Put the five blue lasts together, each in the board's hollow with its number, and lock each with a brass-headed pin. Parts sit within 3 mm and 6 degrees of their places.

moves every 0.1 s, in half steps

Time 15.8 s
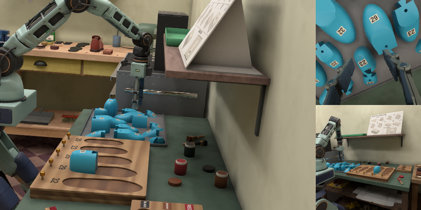C515 R487616689500600500516500599065e424507637

R517534577501456498500
R511530547503472499500
R506526525503486499500
R503514508
hold
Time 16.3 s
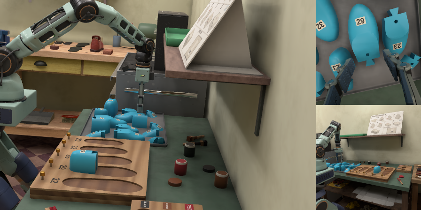C515 R489622699501600500497500600065e431515643

R501498498500500500500
hold
hold
R500510500
R500520500
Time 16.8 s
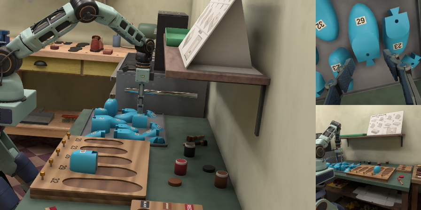C515 R489623698500600500497500600065e431515643

R500528500
R500528500
R500522500
R500514500500500500460
R498506499500500500460
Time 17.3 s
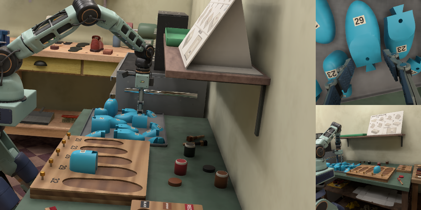C515 R489629699500600500497500600064e433518643

R500502500501500498460
R500500500501500498460
R500500500500500500490
R500500500500500500490
R500500500500500500490
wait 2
R500488500
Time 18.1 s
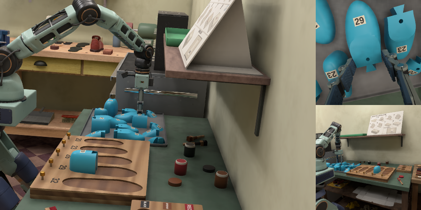C515 R489629698501600500497500600059e433518643

R501472498500502500500
R498446490499506502500
R498426477499512502500
R494418455501526503500
R489420433501538503500
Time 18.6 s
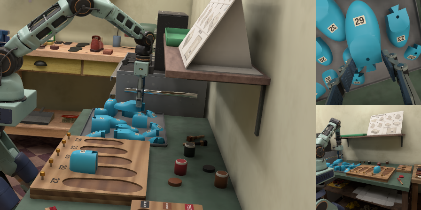C515 R488612691500600501512499599059e427510639

R486432412500550504500
R486446398500558504500
R485462391500564504500
R484474389498564504500
R482482388498564504500
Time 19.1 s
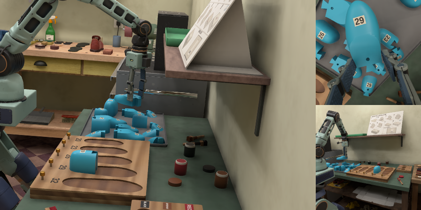C515 R484601666499600502559499581059e413497628

R482488388500566504500
R484494389500564504500
R485496387499564506500
R485498387500564504500
R484502389500564504500
